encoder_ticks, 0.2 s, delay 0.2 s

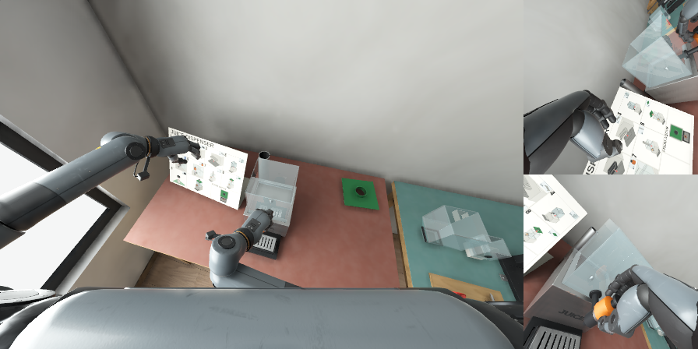R joints -1 5 -71 94 -53 -107 93, 347 -2 209, 17 -29 -94, 81 -50 30, 36, tips 17 19 124, 26 71 125, 6 72 125, -13 42 57. L joints 13 74 -27 113 89 -34 -43, 560 269 323, 33 -7 -94, -45 87 -22, 30, tips 16 -23 123, 26 -70 125, 6 -70 125, -13 -40 66. Torso joints 837. Base. Head 0 55. Camera 122 2 841, 57 0 -82, 0 -100 0
2033,2102,1238,3117,1450,835,3106,36,17,19,124,26,71,125,6,72,125,-13,42,57,2191,2888,1743,3339,3059,1657,1558,30,16,-23,123,26,-70,125,6,-70,125,-13,-40,66,837,0,0,2048,2049,2673

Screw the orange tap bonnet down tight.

2105,2448,1140,3364,1529,1227,2935,45,17,15,124,27,76,125,6,77,125,-13,41,62,2192,2886,1743,3336,3060,1656,1555,31,16,-23,123,26,-70,125,6,-70,125,-13,-41,66,838,0,0,2048,2050,2673
